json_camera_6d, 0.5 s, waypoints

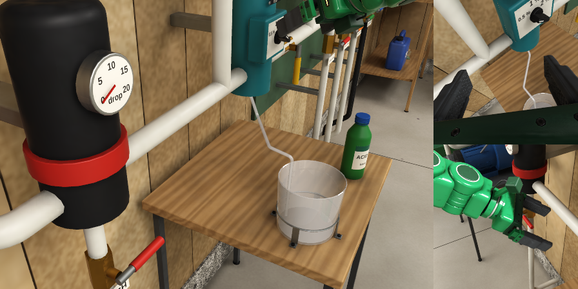R 163 -218 766, -46 13 88, 86 -18 48, 94. Camera 691, 1 -86 -51
{"arm": {"position": [0.163, -0.218, 0.766], "rotation": [-0.220, -0.975, 0.033, 0.860, -0.178, 0.479], "gripper": 0.094}}

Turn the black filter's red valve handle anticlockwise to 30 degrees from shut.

{"arm": {"position": [0.138, -0.077, 0.729], "rotation": [0.178, -0.973, 0.149, 0.858, 0.227, 0.461], "gripper": 0.094}}
